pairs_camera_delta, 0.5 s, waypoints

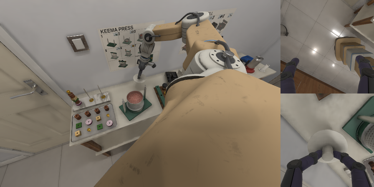R -4 -136 756, -20 56 81, -26 76 -59, 19, tips 0 -17 145, 0 18 146. L -508 381 100, 0 62 79, 56 -65 51, 126, tips 0 75 146, 0 -74 147. Base. Head -56 52. Camera 660, 0 -62 -79

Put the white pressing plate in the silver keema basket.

R: position x=-83 y=+58 z=-68 rotation rx=-0.2 ry=-4.7 rz=-5.6 grip=-15 thumb thumb_x=+0 thumb_y=+20 thumb_z=-9 index index_x=+0 index_y=-29 index_z=-14 | L: position x=+0 y=+0 z=+0 rotation rx=+0.1 ry=+0.0 rz=+0.0 | base forward=+0 left=+0 turn_left=+0.0
